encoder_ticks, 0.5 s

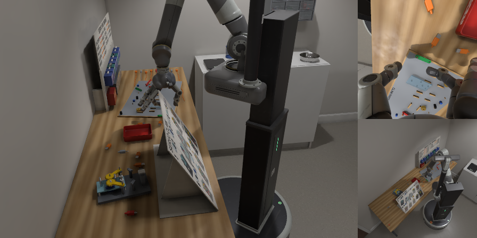R joints -23 25 8 137 -17 22 -18, 365 179 934, -1 -1 -100, 59 81 -2, 59, tips 0 -52 176, 30 125 157, 0 31 161, -30 125 157. Torso joints 850. Base. Camera -486 1220 1611, 52 -70 -50, -81 -58 -4
1787,2330,2142,3608,1850,2304,1843,59,0,-52,176,30,125,157,0,31,161,-30,125,157,850,0,0,2048

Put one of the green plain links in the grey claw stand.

1859,2350,2235,3617,1676,2295,1511,25,0,-31,158,30,124,157,0,15,160,-30,124,156,850,0,0,2048
